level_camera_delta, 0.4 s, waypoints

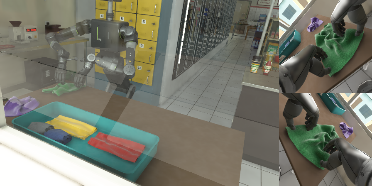R -542 636 1658, 1 100 -3, 8 -3 -100, 39, tips 15 20 124, 21 74 125, 4 74 125, -13 74 122, -28 76 109. L -404 637 1620, -2 100 -2, 60 2 80, 39, tips 15 -20 124, 21 -74 126, 4 -74 125, -13 -74 122, -27 -77 109. Base. Camera 1463, 3 38 92, 100 -9 0

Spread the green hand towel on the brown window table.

R502510500500501500501t500500500i500500500m500500500r500500500l500500500 L500510500500500500501t500500500i500500500m500500500r500500499l500500500 B500500500
